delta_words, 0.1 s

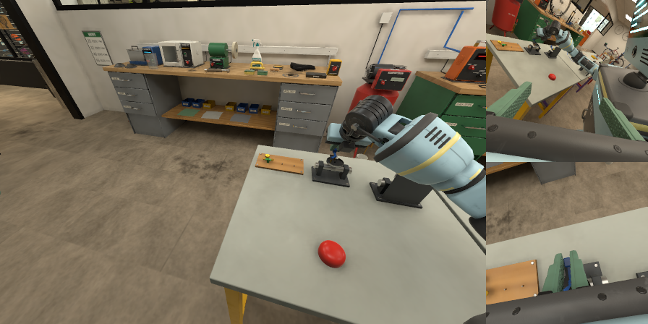R 322 334 511, 14 80 58, 97 1 -26, 11. L -268 117 81, 94 24 23, 30 -38 -87, 110. Base. Camera 432, 0 61 79, 100 0 0

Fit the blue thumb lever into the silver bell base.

R down 5 away 1 tipaway 0 close 3 B500500500
